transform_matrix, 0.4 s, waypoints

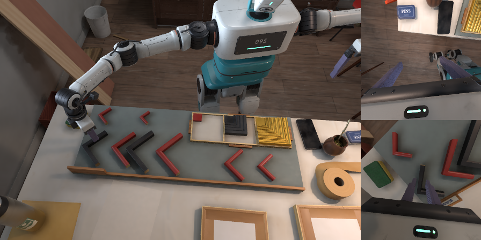R 331 -740 73, 0 0 -100, 86 51 0, 32. L 291 365 212, 0 0 -100, 0 -100 0, 128. Base. Camera 871 -448 975, -52 8 -85, 16 99 -1
right matrix: -0.513 0.858 -0.004 0.331 0.858 0.513 0.000 -0.740 0.002 -0.003 -1.000 0.073; gripper: 0.032
left matrix: 1.000 0.001 0.000 0.291 0.001 -1.000 0.000 0.365 0.000 0.000 -1.000 0.212; gripper: 0.128
base: 0.000 0.000 0.000

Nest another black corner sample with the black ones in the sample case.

right matrix: -0.514 0.858 0.002 0.332 0.858 0.514 -0.001 -0.741 -0.002 0.001 -1.000 0.046
